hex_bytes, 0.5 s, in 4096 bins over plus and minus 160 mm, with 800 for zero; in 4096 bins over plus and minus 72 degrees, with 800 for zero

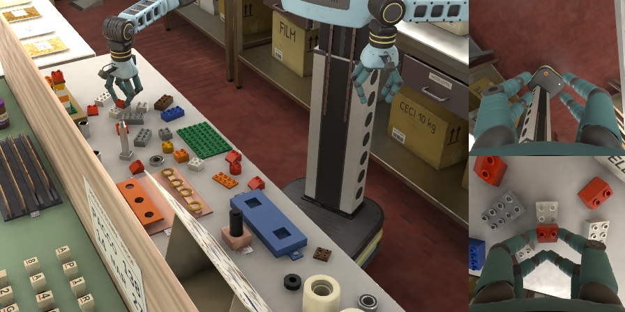R -342 861 1555, -3 100 1, -84 -3 54, 24, tips 19 -19 129, 19 21 131, -19 5 125, -19 -5 125. L 330 705 1274, 0 100 0, -100 0 -5, 44, tips 19 30 131, 19 -30 131, -19 -30 131, -19 30 131. Base. Camera 899, -1 57 82, 100 2 0

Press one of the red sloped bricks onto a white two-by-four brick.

81180D77F800800800A7D8006328B7800A8994F8009D48F880062C8F87FF80D8008008008009A3800800800800800800800800800800800800800800800
